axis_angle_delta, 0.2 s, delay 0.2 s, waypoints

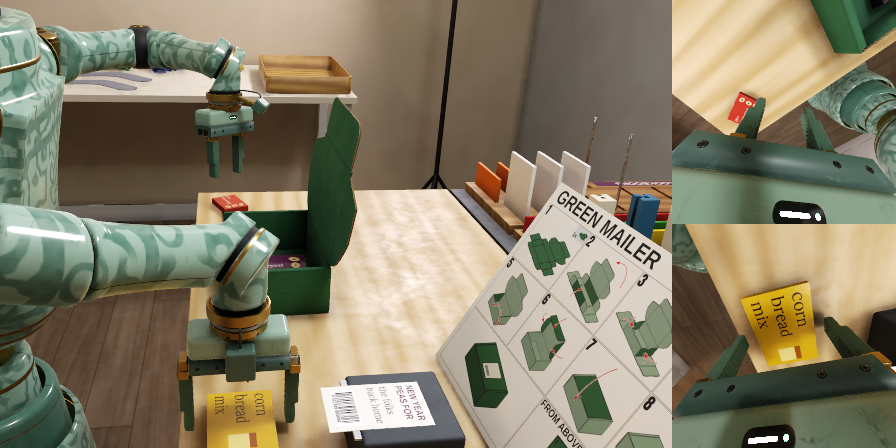R 420 -385 27, 0 0 -100, 100 -1 0, 106. L 430 253 121, 0 -8 -100, -77 -63 5, 50. Base. Camera 390 -1024 542, 19 90 -39, 98 -19 4

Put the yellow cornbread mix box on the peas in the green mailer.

right position: 0.0 0.0 -1.2; rotation: -0.03 0.13 0.99 0.5; gripper: 7.6
left position: 0.0 -0.1 0.0; rotation: 0.52 0.27 0.81 0.2
base: 0.0 0.0 0.0
